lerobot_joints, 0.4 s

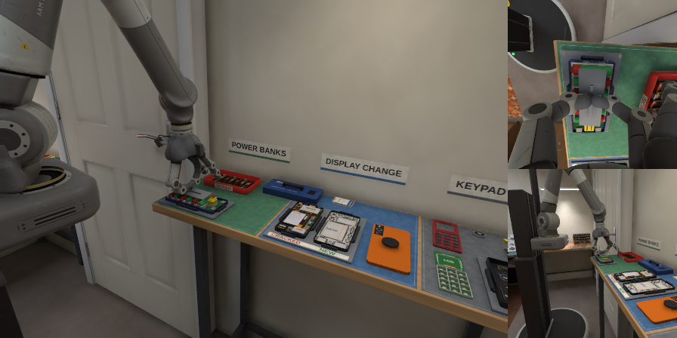R joints 29 12 18 138 -13 31 -23, 417 -70 42, 6 1 -100, 99 15 6, 0, tips 0 -13 158, 30 119 162, 0 8 160, -30 112 167. Torso joints 761. Base. Camera -101 -705 406, 75 56 -35, 61 -79 2
{"j1.pos": 29.2, "j2.pos": 12.0, "j3.pos": 18.1, "j4.pos": 138.4, "j5.pos": -13.5, "j6.pos": 31.0, "j7.pos": -23.5, "grip.pos": 0, "thumb_x.pos": 0.0, "thumb_y.pos": -13.0, "thumb_z.pos": 158.4, "index_x.pos": 30.3, "index_y.pos": 118.9, "index_z.pos": 161.6, "middle_x.pos": 0.0, "middle_y.pos": 7.8, "middle_z.pos": 160.3, "ring_x.pos": -30.3, "ring_y.pos": 111.7, "ring_z.pos": 167.3, "t1.pos": 760.6, "forward.pos": 0.0, "left.pos": 0.0, "turn_left.pos": 0.0}

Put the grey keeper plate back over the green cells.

{"j1.pos": 27.4, "j2.pos": 14.3, "j3.pos": 16.9, "j4.pos": 137.3, "j5.pos": -16.1, "j6.pos": 31.6, "j7.pos": -20.6, "grip.pos": 0, "thumb_x.pos": 0.0, "thumb_y.pos": -3.7, "thumb_z.pos": 152.3, "index_x.pos": 30.3, "index_y.pos": 119.3, "index_z.pos": 161.3, "middle_x.pos": 0.0, "middle_y.pos": -5.8, "middle_z.pos": 151.8, "ring_x.pos": -30.3, "ring_y.pos": 112.6, "ring_z.pos": 167.8, "t1.pos": 760.6, "forward.pos": 0.0, "left.pos": 0.0, "turn_left.pos": 0.0}
